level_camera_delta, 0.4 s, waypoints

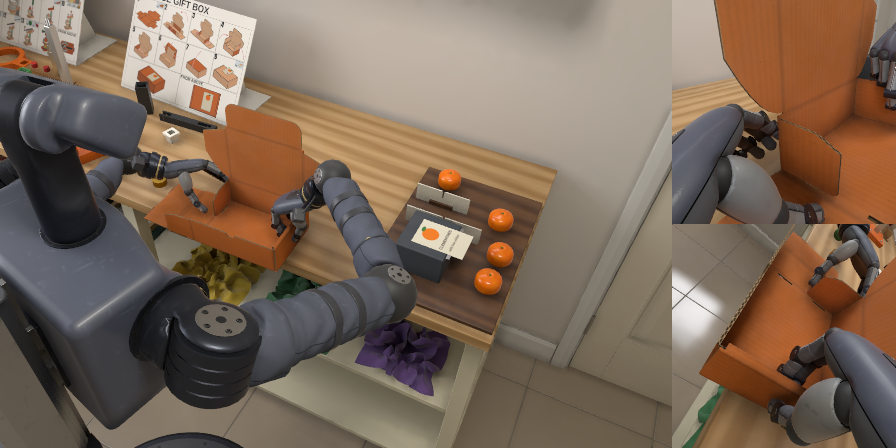R -79 972 952, 5 100 -1, -87 5 48, 5, tips 16 39 122, 22 58 123, 6 59 122, -10 44 55, -22 42 51. L -268 988 1096, 61 70 -38, -76 38 -52, 73, tips 25 -6 125, 20 -97 125, 4 -92 125, -12 -89 122, -27 -90 109. Base. Camera 1815, 1 70 71, 100 -2 0

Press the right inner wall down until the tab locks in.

R499523499496500495495t501513495i499497499m499498500r500500501l501500500 L500509499500501500505t490506499i502503500m500500500r500500500l500500500 B500500500
